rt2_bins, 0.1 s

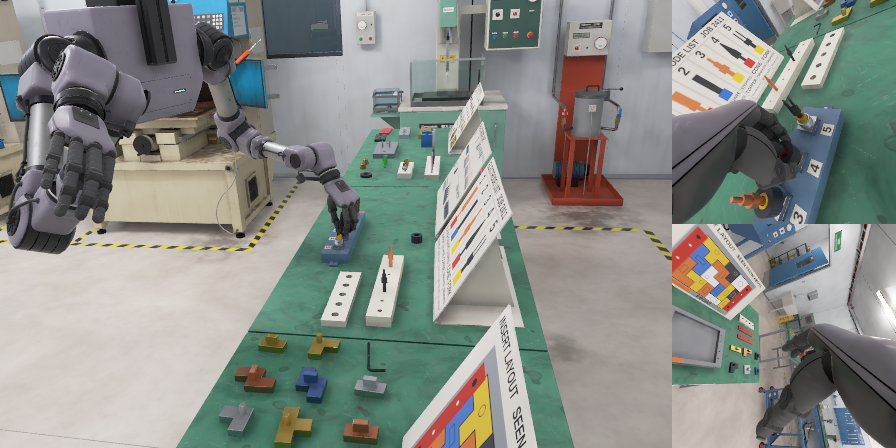R 483 -505 443, 2 -57 -82, 96 -23 19, 96, tips 15 -12 123, 26 105 124, 5 106 125, -16 106 122, -40 102 103. L 342 352 66, -1 1 -100, -95 32 1, 25, tips 16 -28 124, 22 -69 125, 5 -68 125, -11 -40 63, -27 -37 57. Base. Camera 1120 -871 666, -51 78 -38, 85 53 -6

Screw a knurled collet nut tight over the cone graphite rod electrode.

0 128 128 128 128 128 128 0 128 128 128 128 128 128 128 128 128 128 128 128 128 128 128 128 129 128 128 128 91 228 128 129 129 128 128 128 128 128 128 128 128 128 128 128 127 128 128 128
